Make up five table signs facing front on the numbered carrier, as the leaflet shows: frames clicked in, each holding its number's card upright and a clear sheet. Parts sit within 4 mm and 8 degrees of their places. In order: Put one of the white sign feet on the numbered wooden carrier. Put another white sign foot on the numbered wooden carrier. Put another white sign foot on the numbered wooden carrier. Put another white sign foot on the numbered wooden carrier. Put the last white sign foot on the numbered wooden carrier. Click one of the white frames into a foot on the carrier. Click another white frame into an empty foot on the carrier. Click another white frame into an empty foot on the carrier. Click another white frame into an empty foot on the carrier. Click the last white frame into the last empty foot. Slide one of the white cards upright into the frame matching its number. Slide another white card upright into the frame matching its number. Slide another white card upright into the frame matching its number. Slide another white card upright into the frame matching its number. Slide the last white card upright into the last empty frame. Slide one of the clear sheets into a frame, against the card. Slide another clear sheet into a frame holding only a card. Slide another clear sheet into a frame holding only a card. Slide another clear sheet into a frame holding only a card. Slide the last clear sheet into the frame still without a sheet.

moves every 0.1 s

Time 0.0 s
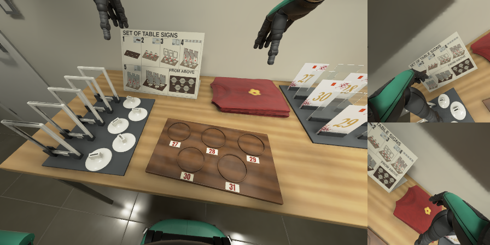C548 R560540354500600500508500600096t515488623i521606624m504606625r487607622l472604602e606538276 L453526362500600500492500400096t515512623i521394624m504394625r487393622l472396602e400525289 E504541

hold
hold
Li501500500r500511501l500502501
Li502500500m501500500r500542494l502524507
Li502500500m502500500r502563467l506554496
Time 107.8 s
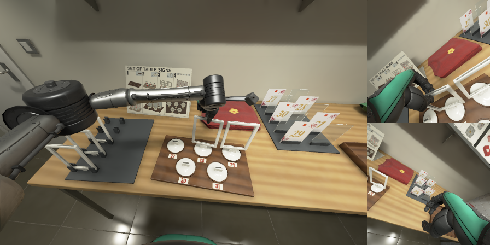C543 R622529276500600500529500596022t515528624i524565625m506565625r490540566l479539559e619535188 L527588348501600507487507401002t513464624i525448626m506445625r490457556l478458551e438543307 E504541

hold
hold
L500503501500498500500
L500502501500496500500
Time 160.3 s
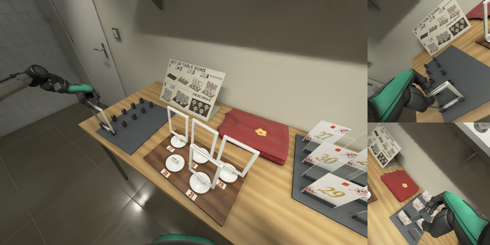C543 R622530276500600500529500596022t515528624i524565625m506565625r490540566l479539559e618536188 L392595383503600505446506416004t515465624i523446625m506446625r490460563l479461557e388543280 E504541

hold
L500498500i499509497r500500497l500500498
L500488500r500499497l500500498
L500477500
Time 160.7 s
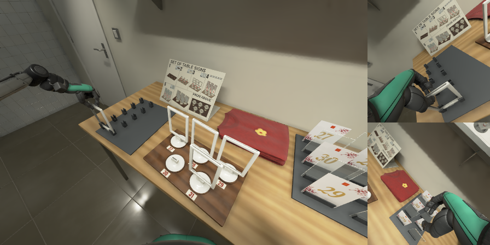C543 R622530276500600500529500596022t515528624i524565625m506565625r490540566l479539559e619536188 L392594383503600505446506416004t515465624i524446625m506446625r490460560l479460554e388543279 E504541

L500469500r500499497l500499498
L502469499
L515474492
L530482484500501500500r500499499l500499499
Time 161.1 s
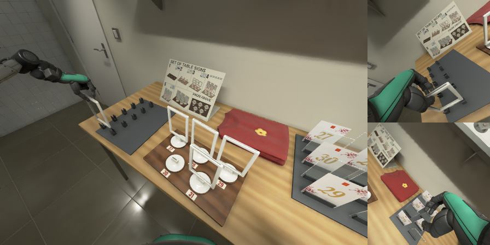C543 R622530276500600500529500596022t515528624i524565625m506565625r490540566l479539559e618536188 L394582382503600505446506416004t515465624i524447625m506446625r490459557l478459552e386539278 E504541

L542490478500502500500
L548495474
L551498473499502500500e489495481
L551498473e491494483
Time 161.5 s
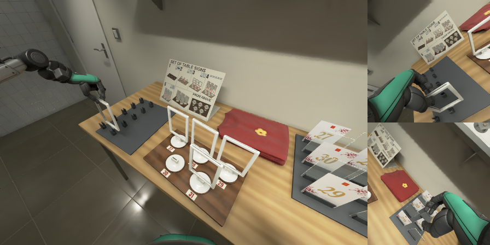C543 R622530276500600500529500596022t515528624i524565625m506565625r490540566l479539559e619536188 L412580372503600505444506417004t515465624i524447625m506446625r490458556l478459551e381538269 E504541

L551499474500502499500
L551499473500502499500
L551499473
L551499473499502499500
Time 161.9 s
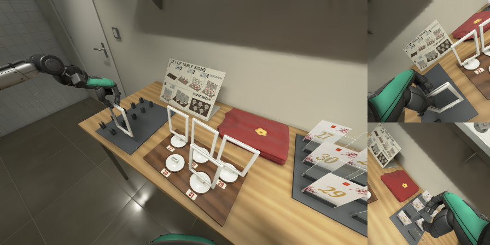C543 R622529276500600500529500596022t515528624i524565625m506565625r490540566l479539559e619535188 L432579361503600505443506418004t515465624i524447625m506446625r490458556l478459551e379536264 E504541

L551499473
L551498474500502500500
L551499474500502500500
L551499474
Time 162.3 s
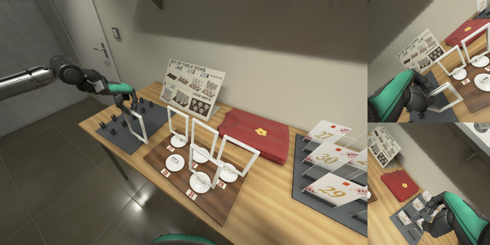C543 R622529276500600500529500596022t515528624i524565625m506565625r490540566l479539559e619535188 L453579350503600505441506420004t515465624i524447625m506446625r490458556l478459551e379537266 E504541

L550499473500502499500e508497515
L550498473
L550498473500503500500
L550499473499503500500
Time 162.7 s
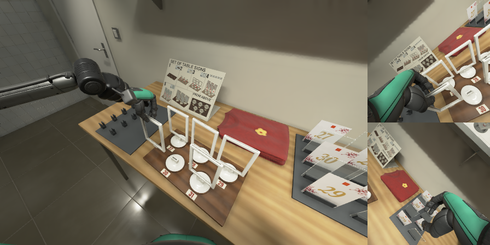C543 R622529276500600500529500596022t515528624i524565625m506565625r490540566l479539559e619535188 L473578339504600505439506421004t515465624i524447625m506446625r490458556l478459551e383536273 E504541

L548499475t501483494i497509496r499499499
L543499478
L532499484
L519499490
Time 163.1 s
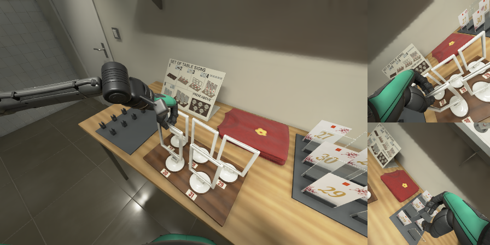C543 R622529276500600500529500596022t515528624i524565625m506565625r490540566l479539559e618535188 L490578330504600504437506422004t515465624i523447625m506446625r489457556l478458551e391537283 E504541

L508500495
L503500498
hold
L500499500501500500500
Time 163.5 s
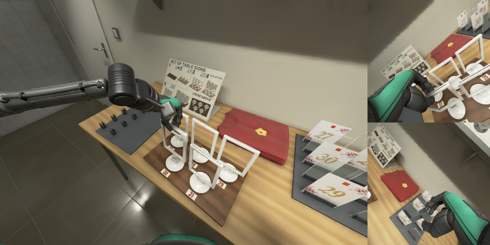C543 R622529276500600500529500596022t515528624i524565625m506565625r490540566l479539559e619535188 L492578329504600504437506422004t514465624i523447625m506446625r489457556l478458551e392537285 E504541

hold
hold
hold
L499507502
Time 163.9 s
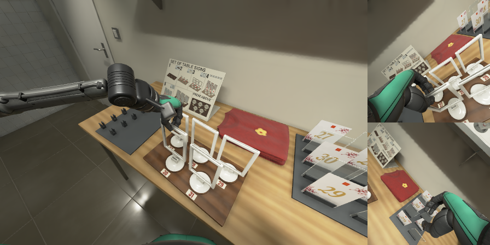C543 R622529276500600500529500596022t515528624i524565625m506565625r490540566l479539559e619535188 L492578329504600505437506422004t514465624i523447625m506446625r489457556l478458551e392537285 E504541

L499514503e499502499
L499516502
L499512500
L500511499
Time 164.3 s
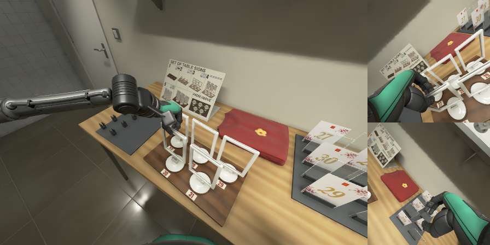C543 R622530276500600500528500596022t515528624i524565625m506565625r490540566l479539559e618536187 L492584330504600505437506422004t514465624i523447625m506446625r489457556l478458551e392538285 E504541

L500508500
L500505500
hold
hold
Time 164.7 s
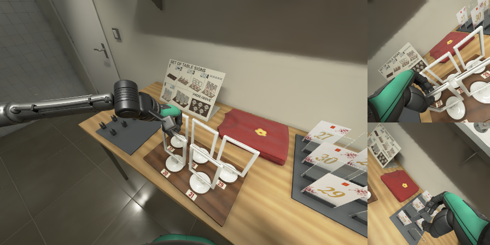C543 R622530276500600500529500596022t515528624i524565625m506565625r490540566l479539559e618536187 L492586330504600505437506422004t514465624i523447625m506446625r489457556l478458551e392540285 E504541

hold
L500500500t504472488i497515493m500513493r500500501
L500502500t506459477i495522489m499520488l501500501
L500505500t507456474i494523487m497521487
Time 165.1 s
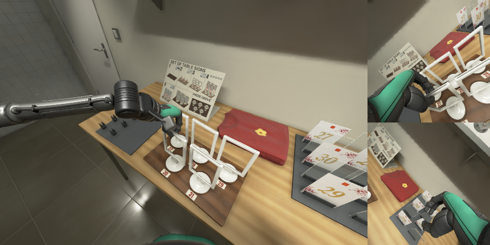C543 R622530276500600500529500596022t515528624i524565625m506565625r490540566l479539559e618536188 L492587330504600505437506422003t515465624i524447625m507447625r490457557l478459551e392540285 E504541

L500506500i493524488r500500499
L500506500i494524487m497521487l500500499
L500505500
L500506499r500499499
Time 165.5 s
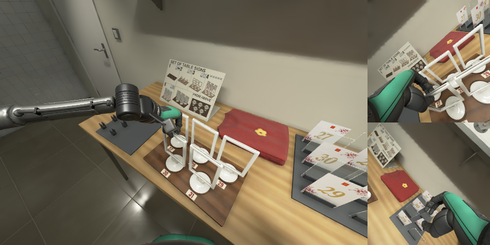C543 R622530276500600500528500596022t515528624i524565625m506565625r490540566l479539559e619536188 L492588330504600505437507422002t514464624i523448625m507447625r490457556l478458551e392540285 E504541

L500508499
L500510499
L500511500
L499513499
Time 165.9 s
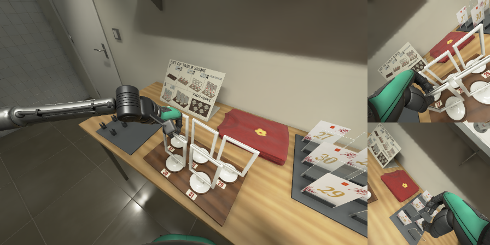C543 R622530276500600500529500596022t515528624i524565625m506565625r490540566l479539559e618536188 L492589330505600506437507422002t514464623i523448625m507447625r490457556l478458551e392541285 E504541

L499514499
L499515499
hold
L500500501499500501500
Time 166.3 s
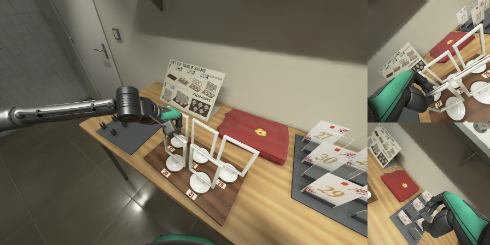C543 R622530276500600500529500596022t515528624i524565625m506565625r490540566l479539559e619536188 L492589330505600506437508422002t514464623i523448625m507447625r490457556l478458551e392541285 E504541

hold
hold
Li495523488m497522486
hold
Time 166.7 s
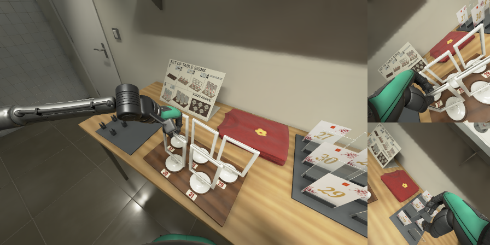C543 R622530276500600500529500596022t515528624i524565625m506565625r490540566l479539559e618536188 L492588330504600506437507422002t514464623i523448625m507446625r490457556l478458551e392541285 E504541

hold
L500502499499499500500
L500501499499497500500
L500501499499496500500
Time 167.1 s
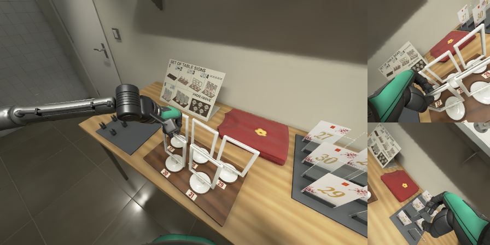C543 R622530276500600500529500596022t515528624i524565625m506565625r490540566l479539559e618536188 L492588330504600505439507421002t514464623i523448625m507446625r490457556l478458551e392541285 E504541

L500501500500496500500t505466483i496518491m498517490
L500500500500497500500t502487496i499506498m499506497
Lt500501500i499499500m500499500
Lt500501500i499498500
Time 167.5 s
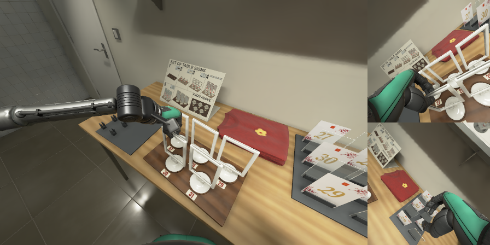C543 R622530276500600500529500596022t515528624i524565625m506565625r490540566l479539559e618536188 L492588330504600505442507419006t514467624i523446626m507445625r490457556l478458551e393541285 E504541

L500501500t500501500i499498500m500499500
Lt500501500i500498500m500498500
Lt501504500i500493500m500493500r500501501l500501501
Lt501510500i500488500m500488500r500501502
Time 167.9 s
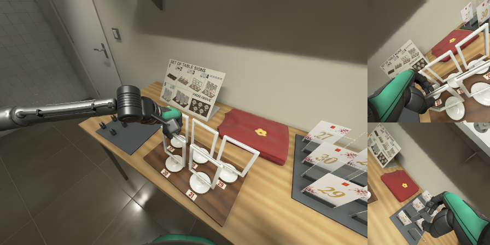C543 R622530276500600500529500596022t515528624i524565625m506565625r490540566l479539559e618536188 L492589329504600505442506419014t514470624i523441625m507440625r490457556l478459551e393541285 E504541

Lt501507500i501490500m500491500r500502506l500501504
Lt501503500i501494500r500501504
Lt501499500r500501507l501501506
Lr500501505l501500503
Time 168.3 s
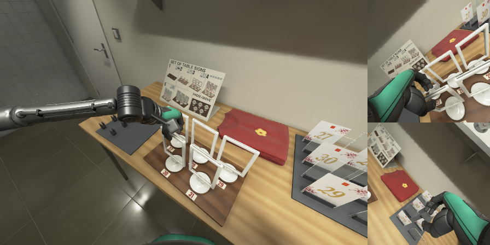C543 R622530276500600500529500596022t515528624i524565625m506565625r490540566l479539559e618536188 L492589330504600505442506419027t515475624i524433626m507433625r490459563l478460557e393541285 E504541

Lr500501503l500500503
Lr500500502l500500502
Lr500500501
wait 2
E492503
E469510
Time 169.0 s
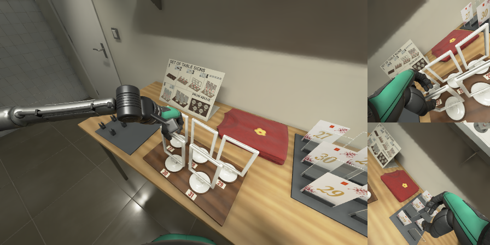C543 R622530277500600500527500596022t515528624i524565625m506565625r490540566l479539559e619536189 L491588329504600505443507418026t515474624i524433626m507433625r490460566l478460559e392541284 E504541

E441519
E421525
E422525
E445518
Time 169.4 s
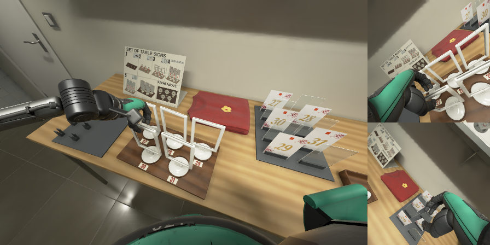C548 R603528311500600500499500600022t515528624i524565625m506565625r490540566l479539559e625534225 L463587324502600506468507405026t515474624i524433626m507433625r490460566l478460559e381539252 E487547

hold
hold
hold
hold
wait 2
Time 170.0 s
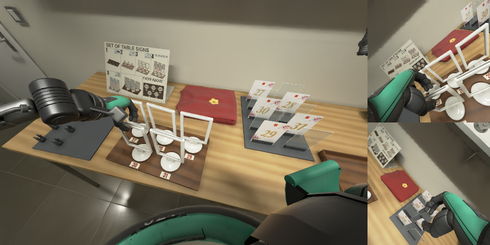C550 R597527318500600500492500600022t515528624i524565625m506565625r490540566l479539559e625533234 L457586321502600506475507403026t515474624i524433626m507433625r490460566l478460559e380539244 E483548

L499484500t500498500i500502500m500502500
L495470498500499500500t500497499m500502499
L480463493499496500500t501488497i499506498m499506498r500500498l501500499
L464467486499492500500t500499500i500502500m500501500r500500499l501501500
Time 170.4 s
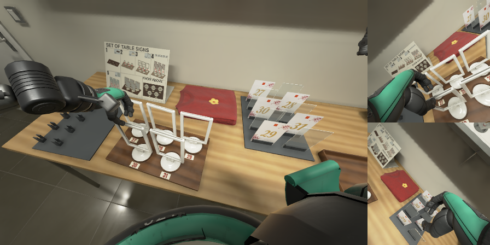C550 R597527318500600500492500600022t515528624i524565625m506565625r490540566l479539559e625533234 L453577320502600506477506403019t516469623i523436625m506436624r490460566l478460559e378535241 E483548

L453470482499489500500t500494499i500504499m500503499r500500499l501500499
L450473479498489500500t499505502i501497501m500498501r500500501l500500501
L450475478498489500500m500498501l500500501
L451476477498489500500
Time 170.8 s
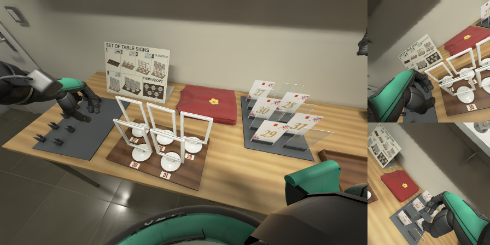C550 R597527318500600500492500600022t515528624i524565625m506565625r490540566l479539559e625533234 L434566312501600505492505400019t515470624i524436625m506436625r490460566l479461559e374532223 E483548

L452477476499490501500i500499500
L453477474499491501500
L454477471498490500500
L455477468498490500500
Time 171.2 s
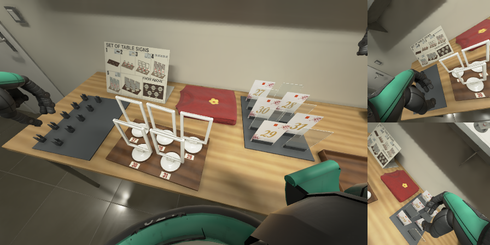C550 R597527318500600500492500600022t515528624i524565625m506565625r490540566l479539559e625533234 L418558303500600504504504400022t515472624i524435625m506435625r490460566l479461560e375531204 E483548

L459477464498490500500
L462477461499490500500e512505459
L466477458499490500500
L468477456498491500500
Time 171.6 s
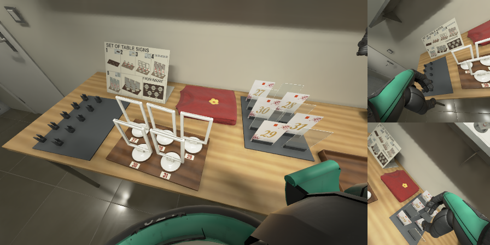C550 R597527318500600500492500600022t515528624i524565625m506565625r490540566l479539559e625533234 L400547287500600503519503402022t515472624i524435625m506435625r490460566l479461560e380533186 E483548

L469477455498491500500
L468476456498490500500
L467476457498489500500
L466475459498489500500e510508486
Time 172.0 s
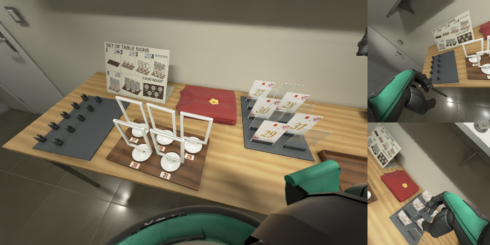C550 R597527318500600500492500600022t515528624i524565625m506565625r490540566l479539559e625533234 L387538269500600501533501405022t515472624i524435625m506435625r490460566l479461560e387536174 E483548

L465475461498490500500
L466477464498490500500
L472481472498492500500
L480486480498494500500
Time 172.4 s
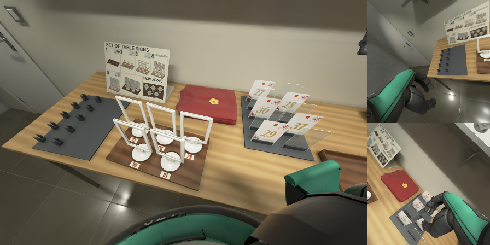C550 R597527317500600500492500600022t515528624i524565625m506565625r490540566l479539559e625533234 L374529254501600500545500411022t515472624i524435625m506435625r490460566l479461560e389537171 E483548

L490493490
hold
L500500500
hold
hold
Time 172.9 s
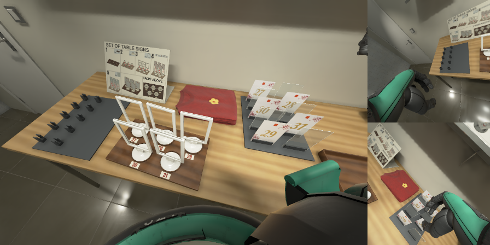C550 R597527317500600500492500600022t515528624i524565625m506565625r490540566l479539559e625533234 L371527252501600499547499412022t515472624i524435625m506435625r490460566l479461560e389537171 E483548

R500500502
R502499509501501501500
R504498523502502503500
R507498541504503505500
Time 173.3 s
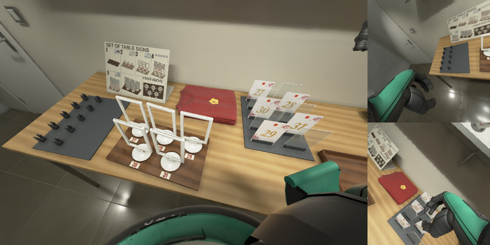C550 R598527324497600502494498600022t515528624i524565625m506565625r490540566l479539559e626532237 L371527252501600499547499412022t515472624i524435625m506435625r490460566l479461560e389537171 E483548

R511500558506505506500
R514506573507507506500
R516515585507509506500
R517527593506510505500
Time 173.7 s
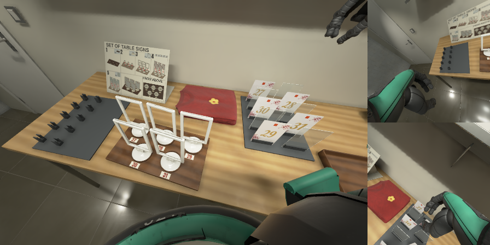C550 R603530354489599510504490599022t515528624i524565625m506565625r490540566l479539559e626529252 L371527252500600499547499412022t515472624i524435625m506435625r490460566l479461560e389537171 E483548

R518540595506511502500
R517554593505511500500
R516565585505511497500
R514573573504509495500
